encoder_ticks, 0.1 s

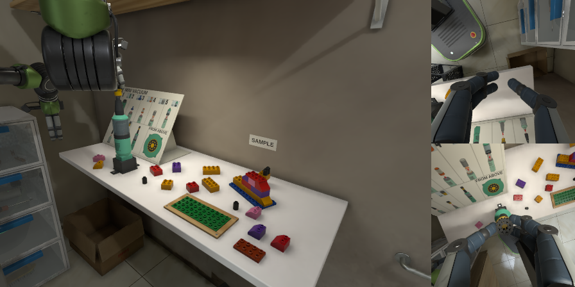R joints -38 -6 128 -1 -82 156, 407 -18 307, 18 -20 -96, -57 -82 6, 17, tips 0 -17 144, 12 18 146, -12 17 146. L joints 0 -16 102 -34 -63 -120, 399 276 102, 0 0 -100, 63 77 0, 15, tips 0 17 146, 12 -16 147, -12 -16 147. Torso joints 756. Base. Camera -256 -548 380, 91 24 -32, 27 -96 3
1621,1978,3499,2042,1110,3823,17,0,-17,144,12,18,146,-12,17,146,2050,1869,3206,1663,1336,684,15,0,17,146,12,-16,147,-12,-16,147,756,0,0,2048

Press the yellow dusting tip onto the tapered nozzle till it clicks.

1622,1976,3500,2043,1111,3822,3,0,10,130,12,-8,134,-12,-6,136,2050,1869,3206,1663,1336,684,16,0,17,146,12,-15,147,-12,-17,147,756,0,0,2048
